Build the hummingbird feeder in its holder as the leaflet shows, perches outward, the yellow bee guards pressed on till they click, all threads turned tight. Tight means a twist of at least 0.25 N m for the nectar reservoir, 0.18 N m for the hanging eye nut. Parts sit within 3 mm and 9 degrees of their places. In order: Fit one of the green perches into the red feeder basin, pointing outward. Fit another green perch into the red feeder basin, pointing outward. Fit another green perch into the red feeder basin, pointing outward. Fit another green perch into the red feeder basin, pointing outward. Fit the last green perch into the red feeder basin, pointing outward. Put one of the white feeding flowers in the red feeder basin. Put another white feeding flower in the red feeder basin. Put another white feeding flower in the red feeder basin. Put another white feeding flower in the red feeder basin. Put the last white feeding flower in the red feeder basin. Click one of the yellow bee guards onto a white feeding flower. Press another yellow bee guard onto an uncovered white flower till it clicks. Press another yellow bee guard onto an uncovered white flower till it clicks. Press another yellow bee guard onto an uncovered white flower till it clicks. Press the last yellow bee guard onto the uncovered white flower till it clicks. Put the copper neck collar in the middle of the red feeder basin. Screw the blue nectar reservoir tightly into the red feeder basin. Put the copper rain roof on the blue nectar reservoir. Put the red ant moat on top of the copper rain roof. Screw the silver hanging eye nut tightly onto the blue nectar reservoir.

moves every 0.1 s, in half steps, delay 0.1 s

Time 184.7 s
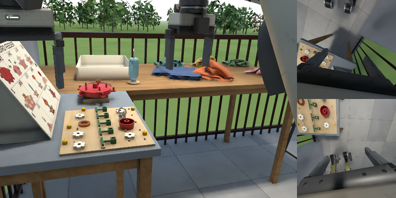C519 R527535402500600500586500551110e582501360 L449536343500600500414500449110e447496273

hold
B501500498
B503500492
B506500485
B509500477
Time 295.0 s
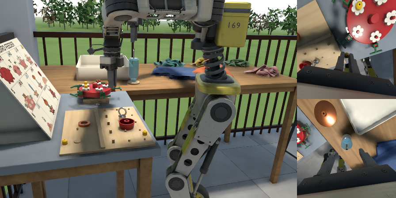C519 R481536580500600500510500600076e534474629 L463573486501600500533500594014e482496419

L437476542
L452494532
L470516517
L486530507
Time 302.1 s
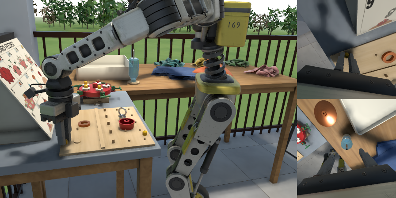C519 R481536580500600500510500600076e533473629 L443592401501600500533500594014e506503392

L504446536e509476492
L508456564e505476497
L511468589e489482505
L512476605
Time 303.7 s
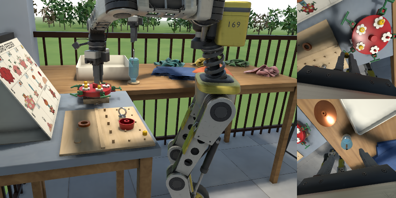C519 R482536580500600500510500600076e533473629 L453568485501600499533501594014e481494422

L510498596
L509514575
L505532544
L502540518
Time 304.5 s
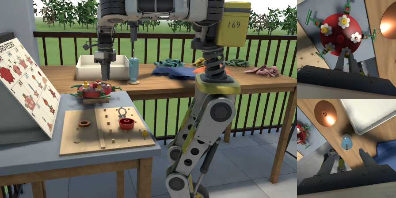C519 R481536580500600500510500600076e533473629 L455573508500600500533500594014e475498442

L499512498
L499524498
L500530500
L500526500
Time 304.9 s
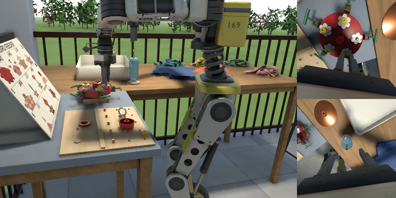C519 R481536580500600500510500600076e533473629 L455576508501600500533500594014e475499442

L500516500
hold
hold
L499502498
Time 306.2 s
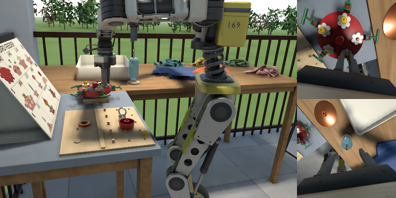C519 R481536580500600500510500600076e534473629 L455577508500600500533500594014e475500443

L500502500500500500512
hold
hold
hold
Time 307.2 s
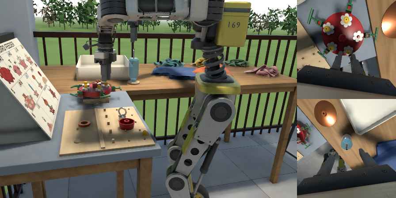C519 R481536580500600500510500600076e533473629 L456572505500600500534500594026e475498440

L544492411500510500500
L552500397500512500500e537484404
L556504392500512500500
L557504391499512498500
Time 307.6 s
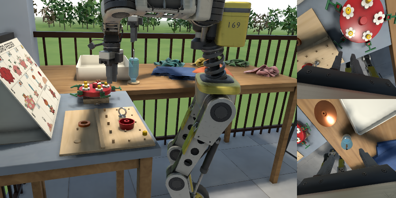C519 R481536580500600500510500600076e533473629 L466570486499600500541500591026e481494422

L558506388499512498500
L558506388499512498500
L556504389499512498500
L555504387500514500500
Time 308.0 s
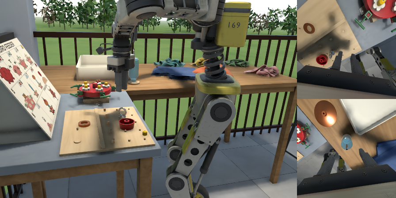C519 R481536580500600500510500600076e534473629 L479571462500600500549500587026e497494399

L555504387500514500500
L558504388497512499500
L556504392497512499500
L553508395499512498500
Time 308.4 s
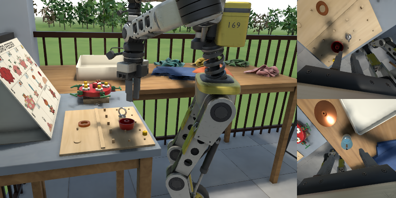C519 R481536580500600500510500600076e534473629 L491572438500600500558500582026e526496381

L548518409499510498500
L537530428497508499500e594514501
L520542458e543508500
L508544483500502500500
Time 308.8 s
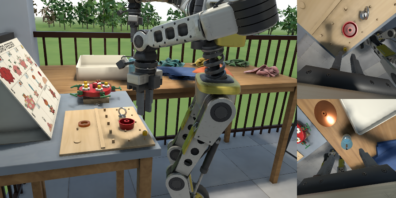C519 R482536580500600500510500600076e534473629 L500576420500600500563500578026e554499378

L503530493
hold
hold
hold
hold
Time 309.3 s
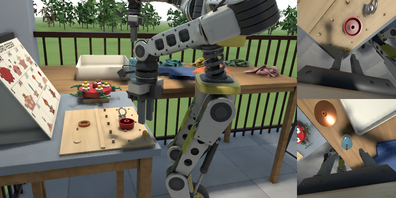C519 R481536580500600500510500600076e534473629 L501581419500600500564500577026e554499378

L498520501
L499542503e465490497
L501548502e458488499
L501542502
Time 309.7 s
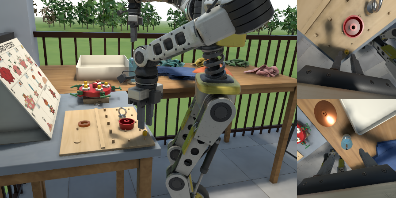C519 R481536580500600500510500600076e534473629 L501587419500600500564500577026e550498378

L500526500
hold
hold
L500498500500500500474
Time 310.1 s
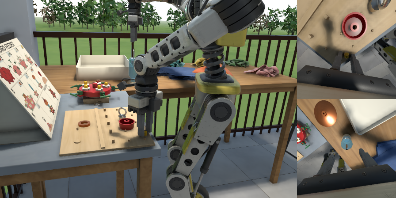C519 R481536580500600500510500600076e533473629 L501592419500600500564500577026e545498378

hold
L500500500
hold
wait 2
L501478502
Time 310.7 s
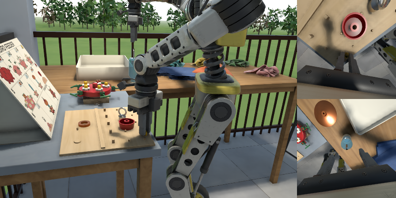C519 R481536580500600500510500600076e533473629 L501592419500600500564500577014e546498378

L497452507
L485434524
L474432544
L460448567
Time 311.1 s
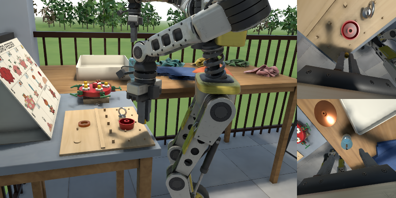C519 R482536580500600500510500600076e533473629 L499581423500600500564500577014e549497378

L449470586
L444482597
L442486601
L442486601
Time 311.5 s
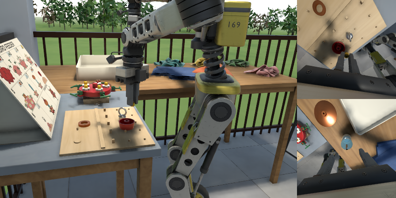C519 R481536580500600500510500600076e533473629 L488574441500600499564500577014e527497381

L443486602
L443486602e392492576
L442486601
L442486601
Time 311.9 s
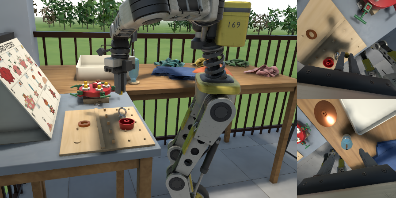C519 R481536580500600500510500600076e533473629 L475571463500600499564500577014e500497396

L442486601
L442486601
L442486601
L442486601
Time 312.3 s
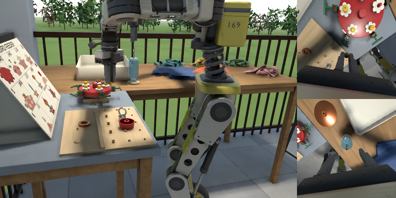C519 R481536580500600500510500600076e533473629 L462568485501600499564500577014e484496416

L443486599e463496601
L444486597
L447490590
L456506575
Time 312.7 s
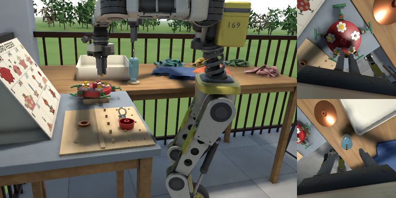C519 R481536580500600500510500600076e533473629 L450565507501600500564500577014e475496438

L464524557
L477536534
L491540511
L497528499
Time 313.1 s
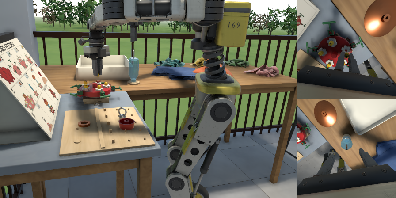C519 R481536580500600500510500600076e533473629 L444571518501600500564500577014e474500454

hold
hold
hold
L499502498
L498506497
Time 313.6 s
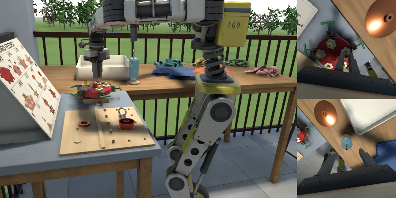C519 R481536580500600500510500600076e534473629 L444573517500600500564500577014e474502454

L499514498
L499522498
L500524500
L500524500
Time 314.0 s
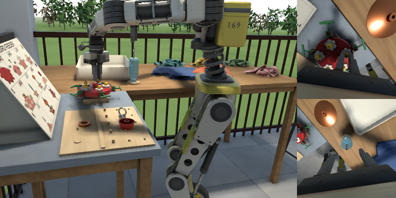C519 R481536580500600500510500600076e534473629 L444577517500600500564500577014e474503454

hold
L499514496
hold
hold
L499504496
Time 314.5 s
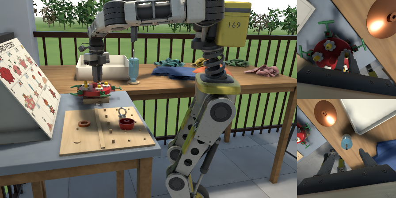C519 R482536580500600500510500600076e533473629 L444577517500600500564500577014e475504455

L499494496
L499492498
hold
L500496500
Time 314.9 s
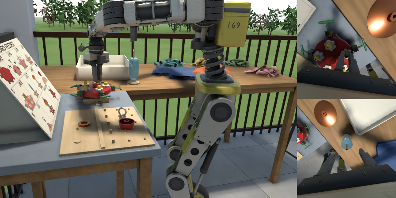C519 R481536580500600500510500600076e533473629 L444577517500600500564500577014e474504454

hold
hold
L500502500
L500504500
L500504500
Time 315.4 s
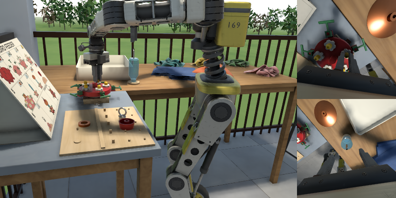C519 R481536580500600500510500600076e534473629 L444577517500600500564500577014e474504454

L500502500500500500512
hold
hold
hold
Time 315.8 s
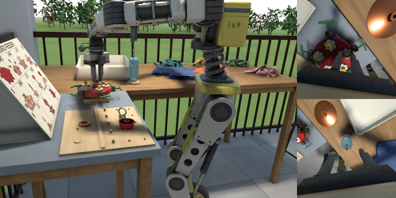C519 R481536580500600500510500600076e534473629 L444577517500600500564500577026e474504454

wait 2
L499476496
L500452486
L501452458
L506468429500500500526
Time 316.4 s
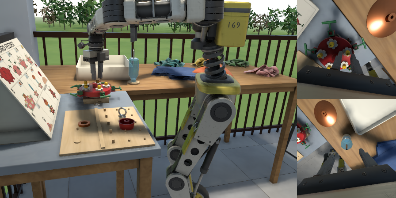C519 R481536580500600500510500600076e533473629 L444572516500600500564500577026e474501452

L506490403
L506506389
L507514380
L507516380e534492403
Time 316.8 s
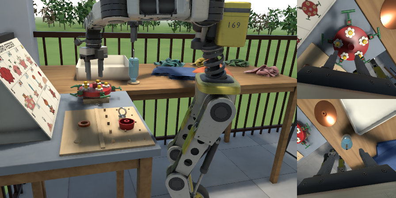C519 R481536580500600500510500600076e534473629 L445569496499600500564500577052e477498433

L508516377e542494408
L508514377
L508514377
L508516377
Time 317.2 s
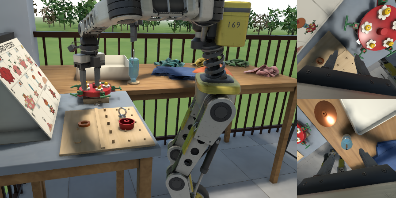C519 R481536580500600500510500600076e533473629 L446572470500600500564500577052e486498412

L507516380
L506518386
L504530404
L504544426
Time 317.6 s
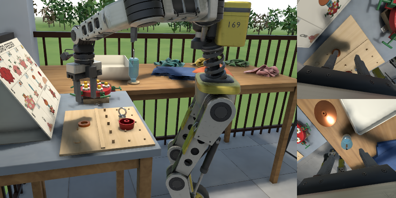C519 R482536580500600500510500600076e533473629 L448576444500600500564500577052e499499397

L503552457
L501548483
L501528497
L500508500
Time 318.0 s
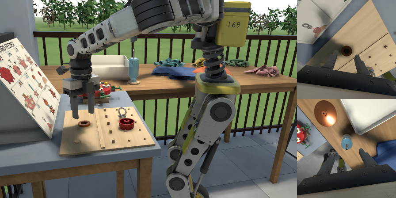C519 R481536580500600500510500600076e533473629 L449586433500600500564500577052e502502394

hold
hold
L498512501e493498504
L498524501
L500528500
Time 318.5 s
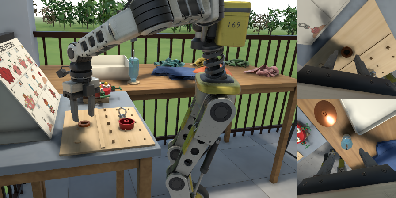C519 R482536580500600500510500600076e534473629 L449588433500600500564500577052e502502395

L503524501
L501514502
hold
hold
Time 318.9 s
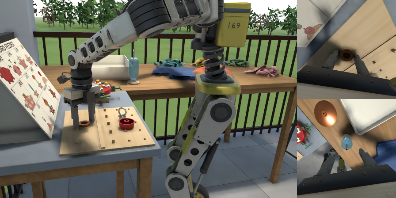C519 R481536580500600500510500600076e534474629 L449592433500600500564500577052e501504396

L500500500500500500460
L500500500500500500460
L500500500500500500461
hold
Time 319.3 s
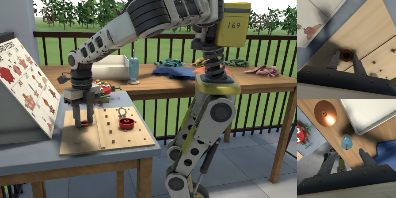C519 R481536580500600500510500600076e534474629 L449592434500600500564500577038e501504396

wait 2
L500478500
L500456507
L497446528
L496450553
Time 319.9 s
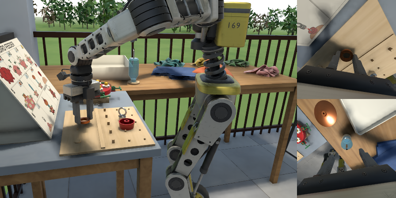C519 R481536580500600500510500600076e534474629 L449588434500600500564500577038e502502395

L493458577
L492468594
L490472605e446492557
L492474608e445490565
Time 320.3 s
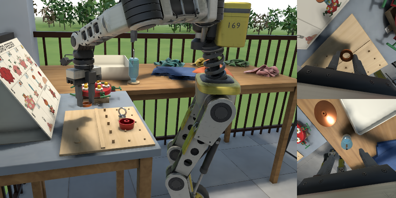C519 R481536580500600500510500600076e534474629 L447579449500600500564500577038e495500401

L492472608
L493472610
L490470609
L490472609
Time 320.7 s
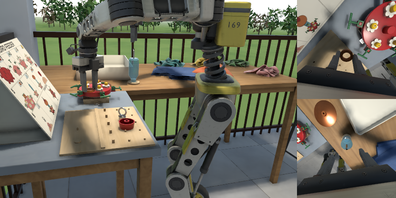C519 R481536580500600500510500600076e533473629 L446573473500600500564500577038e484498415

L493472605
L493478598
L493494581
L494514564
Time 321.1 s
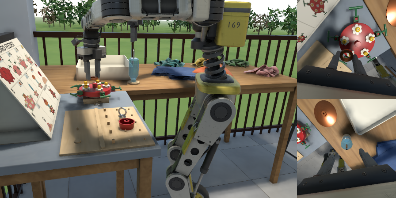C519 R481536580500600500510500600076e533473629 L444567496500600500564500577038e477497433

L496532538
L500538514
L499524503
L499508498
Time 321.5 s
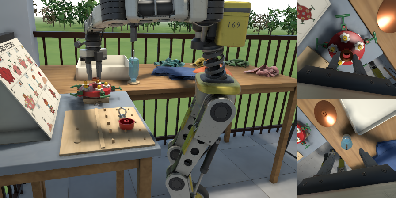C519 R481536580500600500510500600076e533473629 L443572505500600500564500577038e475501442

hold
hold
L500502500
L501506502
L501516502
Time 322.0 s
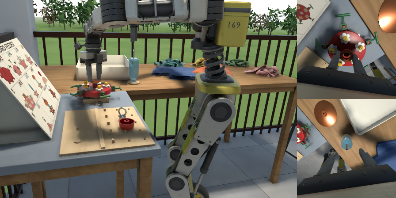C519 R481536580500600500510500600076e533473629 L443574505500600500564500577038e475502442

L500526500
L502530499
L502528499
L500518500
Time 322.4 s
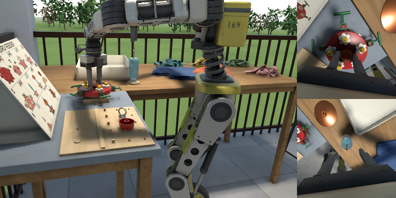C519 R481536580500600500510500600076e533473629 L443578505500600500564500577038e475504443

hold
hold
L500502500500500500510
L500502500500500500506
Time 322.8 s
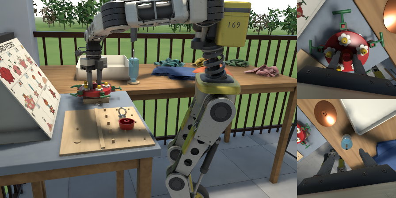C519 R481536580500600500510500600076e533473629 L443581505500600500564500577038e475505443

hold
hold
hold
hold
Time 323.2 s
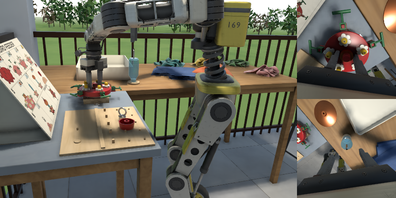C519 R481536580500600500510500600076e533473629 L443581505500600500564500577044e475505443

R500522500 L501474497e498478494
R500548500 L506448491
R500568500 L519438466500504500500
R500578500e487538506 L534444439499508498522
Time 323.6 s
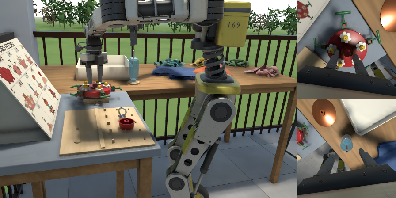C519 R481543580500600500510500600076e533475630 L444574503500600500564500577044e475501442

R500582500 L547468414499512498500
R501580502 L555494402500514500500
R500566500e491538504 L559510394500514500500
R502548499e491530501 L561512393499514498500
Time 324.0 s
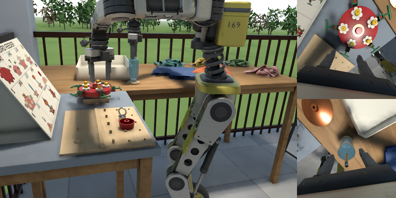C519 R482560580500600500510500600076e529482630 L455568484499600500571500571066e480496423

R501526502 L563514392499514498500
R500508500500500500460 L562514390499516498500
R500500500500500500460 L563514389499516498500
R500498500500500500460 L561512393500514500500
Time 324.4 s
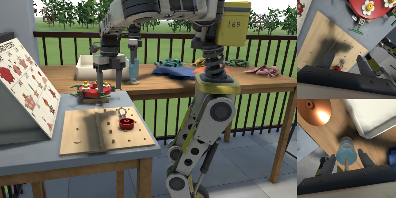C519 R482565580500600500510500600057e528486630 L468571461500600500578500562066e495496401

R500498500500500500490 L561514396500514500500
R500498500500500500490 L558514399499514498500
R500500500500500500490 L550524412499512498500
R500500500 L539536431499510498500
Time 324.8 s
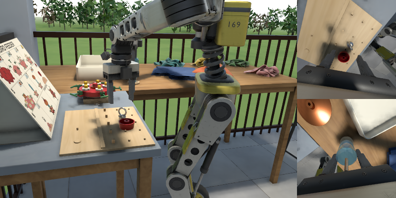C519 R482565580500600500510500600057e528486630 L481574439500600500584500554066e519497384

L522544461
L508544483
L501528494
L502510499
